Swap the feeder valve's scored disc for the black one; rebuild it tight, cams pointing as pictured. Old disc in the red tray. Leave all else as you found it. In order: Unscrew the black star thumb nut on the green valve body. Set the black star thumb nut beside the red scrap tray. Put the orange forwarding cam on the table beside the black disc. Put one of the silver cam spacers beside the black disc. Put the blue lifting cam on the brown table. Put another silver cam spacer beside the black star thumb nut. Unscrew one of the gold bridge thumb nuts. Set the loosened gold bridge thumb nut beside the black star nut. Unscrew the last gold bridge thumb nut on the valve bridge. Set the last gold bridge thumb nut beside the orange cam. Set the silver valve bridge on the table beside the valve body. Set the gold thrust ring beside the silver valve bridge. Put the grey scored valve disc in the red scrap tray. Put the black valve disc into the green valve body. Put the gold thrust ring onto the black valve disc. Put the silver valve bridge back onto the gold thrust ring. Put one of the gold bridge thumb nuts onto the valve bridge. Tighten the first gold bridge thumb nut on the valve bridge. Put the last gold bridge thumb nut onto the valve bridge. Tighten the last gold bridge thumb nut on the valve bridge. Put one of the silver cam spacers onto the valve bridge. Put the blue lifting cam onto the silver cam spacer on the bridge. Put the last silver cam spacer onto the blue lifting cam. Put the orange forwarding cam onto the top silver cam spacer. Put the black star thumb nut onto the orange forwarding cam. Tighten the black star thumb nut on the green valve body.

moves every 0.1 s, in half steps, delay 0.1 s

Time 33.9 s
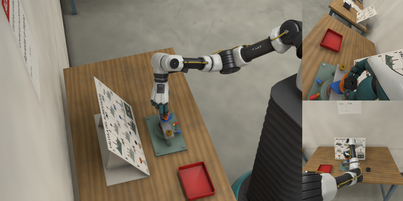C548 R501841550500600500510500400029t515525624i524569625m506570625r490543556l478542551e571809587

R504496499500432500500
R504496499500464500500
hold
hold
hold
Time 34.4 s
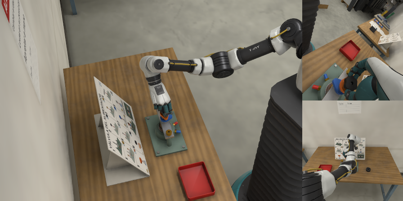C548 R501841549500600500540500408029t515525624i524569625m506569625r490543556l478542550e565804579

Rt501516496i499491498m500492498
R504496499500506500500t501500500i500499500m500499500
R504496499500532500500t500498500i500502500m500502500
R504496501500562500500t500497500i500504500m500504500
R504496501500590500500t500492500i499509500m500509500r500499502l500499501
R504496501500604500500i499509500m500509500r501497503l501498505
